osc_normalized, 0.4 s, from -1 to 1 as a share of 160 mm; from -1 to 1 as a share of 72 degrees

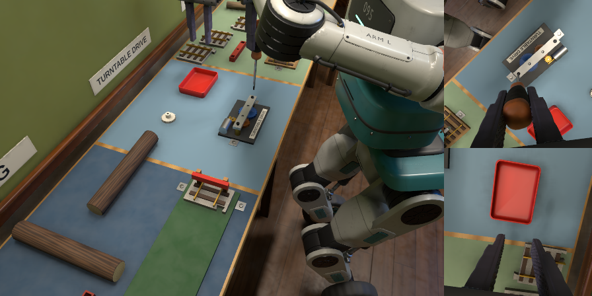R 500 -320 929, 0 0 -100, 92 -40 0, 40. L 349 -125 1020, 0 0 -100, 84 54 0, 29. Base. Camera 450 640 1455, -1 -68 -73, -100 3 -2

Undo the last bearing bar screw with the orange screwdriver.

[0.000, 0.000, 0.000, 0.000, 0.000, 0.000, 0.38, 0.011, -0.015, -0.137, 0.000, 0.000, -0.002, 1.00, 0.000, 0.000, 0.000]
